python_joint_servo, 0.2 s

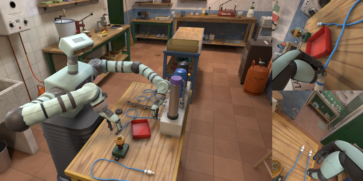R joints 104 99 -72 125 -128 95 -141, 468 -318 1075, 0 0 -100, 97 -26 0, 23, tips 13 22 104, 18 57 105, 3 57 105. L joints 95 39 -81 62 -70 75 69, 594 39 907, 21 -11 -97, 44 90 -1, 0, tips 19 -37 103, 21 -52 107, 5 -45 106. Torso joints 192. Base. Camera 772 -902 1662, -27 82 -50, 95 31 -2
right.servo_j([1.808, 1.731, -1.248, 2.185, -2.232, 1.655, -2.461])
right.gripper.move(0.023)
right.move_thumb(0.013, 0.022, 0.104)
right.move_index(0.018, 0.057, 0.105)
right.move_middle(0.003, 0.057, 0.105)
left.servo_j([1.653, 0.684, -1.408, 1.078, -1.221, 1.308, 1.209])
left.gripper.move(0.000)
left.move_thumb(0.019, -0.037, 0.103)
left.move_index(0.021, -0.052, 0.107)
left.move_middle(0.005, -0.045, 0.106)
torso.move(0.192)
base.move(0.000, 0.000, 0.000)

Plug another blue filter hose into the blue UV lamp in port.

right.servo_j([1.808, 1.729, -1.248, 2.182, -2.232, 1.656, -2.462])
right.move_index(0.019, 0.057, 0.106)
left.servo_j([1.646, 0.716, -1.406, 1.145, -1.230, 1.261, 1.258])
left.move_thumb(0.020, -0.072, 0.079)
left.move_index(0.015, -0.024, 0.094)
left.move_middle(0.003, -0.024, 0.092)
